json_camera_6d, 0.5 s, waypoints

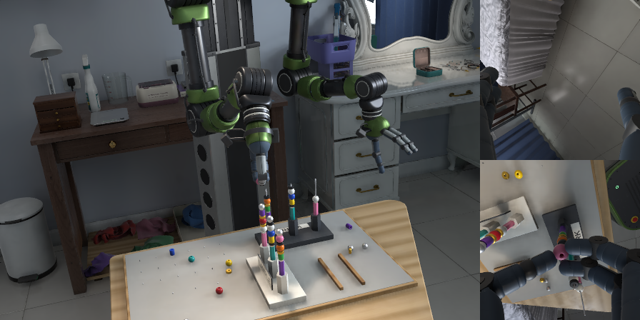R 51 56 1189, 8 93 37, -4 -37 93, 4, tips 0 -12 129, 12 13 131, -12 6 129. L 471 -2 1537, 45 86 -23, -34 40 85, 126, tips 0 75 145, 12 -74 147, -12 -74 147. Base. Camera 670, -9 -93 -37
{"right": {"position": [0.051, 0.056, 1.189], "rotation": [-0.996, 0.089, -0.008, -0.040, -0.366, 0.930], "gripper": 0.004, "thumb": [0.000, -0.012, 0.129], "index": [0.012, 0.013, 0.131], "middle": [-0.012, 0.006, 0.129]}, "left": {"position": [0.471, -0.002, 1.537], "rotation": [-0.827, 0.301, -0.474, -0.341, 0.401, 0.850], "gripper": 0.126, "thumb": [0.000, 0.075, 0.145], "index": [0.012, -0.074, 0.147], "middle": [-0.012, -0.074, 0.147]}, "base": [0.000, 0.000, 0.000]}

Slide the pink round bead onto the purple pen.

{"right": {"position": [0.073, 0.051, 1.190], "rotation": [-0.993, 0.110, -0.040, -0.078, -0.364, 0.928], "gripper": 0.000, "thumb": [0.000, -0.009, 0.127], "index": [0.012, 0.009, 0.129], "middle": [-0.012, 0.006, 0.128]}, "left": {"position": [0.471, -0.002, 1.537], "rotation": [-0.827, 0.302, -0.474, -0.340, 0.402, 0.850], "gripper": 0.126, "thumb": [0.000, 0.075, 0.145], "index": [0.012, -0.074, 0.147], "middle": [-0.012, -0.074, 0.147]}, "base": [0.000, 0.000, 0.000]}
